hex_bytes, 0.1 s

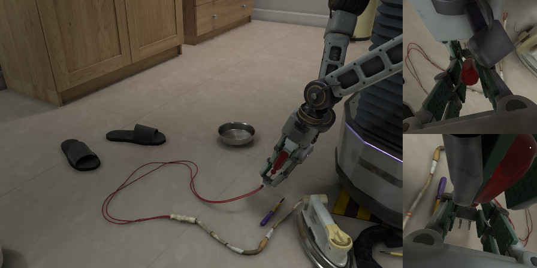R 191 652 900, -69 59 -41, -69 -37 62, 33. L 216 572 878, -32 93 19, 80 37 -47, 25. Camera 756, -1 49 87, 100 2 0

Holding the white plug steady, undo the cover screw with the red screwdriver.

800800800800800800FE180A8027FE8077FD5EFFFF
